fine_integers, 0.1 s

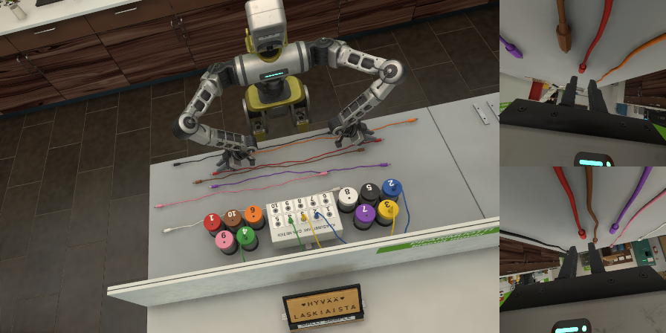R 318 -322 48, -1 -79 -61, 100 -2 1, 21. L 324 371 47, 1 78 -62, -100 2 0, 21. Base. Camera 1112 -72 1351, -50 -7 -86, 14 98 -17
31756,-32185,4795,16961,16603,-8219,2143,32395,37105,4709,-16654,16968,8100,2144,0,0,0

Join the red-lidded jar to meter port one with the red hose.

31587,-32166,4338,16927,16641,-8268,2143,32264,37125,4243,-16642,16908,8131,2144,-4,0,0
